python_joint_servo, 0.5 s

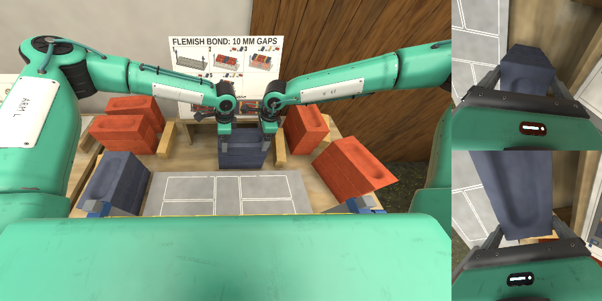R joints 108 35 -124 112 -84 63 -20, 525 -161 188, 0 1 -100, 100 0 0, 102. L joints 98 16 -111 101 94 -71 -7, 524 -1 184, 0 1 -100, 100 0 0, 102. Torso joints 609. Base. Head -1 56. Camera 127 -2 688, 56 -1 -83, -1 -100 0
right.servo_j([1.886, 0.618, -2.163, 1.953, -1.466, 1.101, -0.341])
right.gripper.move(0.102)
left.servo_j([1.709, 0.279, -1.931, 1.763, 1.641, -1.237, -0.120])
left.gripper.move(0.102)
torso.move(0.609)
base.move(0.000, 0.000, 0.000)
head.move(-0.014, 0.976)

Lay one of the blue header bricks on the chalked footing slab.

right.servo_j([1.958, 0.650, -2.135, 2.027, -1.415, 1.150, -0.215])
right.gripper.move(0.092)
left.servo_j([1.768, 0.289, -1.897, 1.784, 1.697, -1.277, -0.227])
left.gripper.move(0.092)
